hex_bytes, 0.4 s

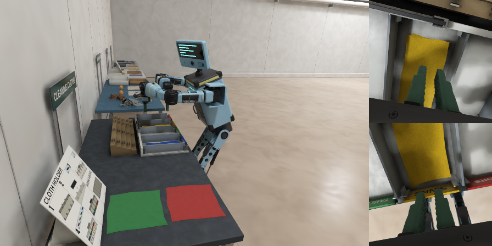R -129 569 1895, 0 100 -1, -26 0 97, 14. L -314 568 1846, 0 100 0, -25 -1 97, 14. Base. Camera 743, 1 34 94, 100 -4 0

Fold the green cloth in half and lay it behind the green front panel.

800800800800800800DEB800800800800800800DEB82E8F9800
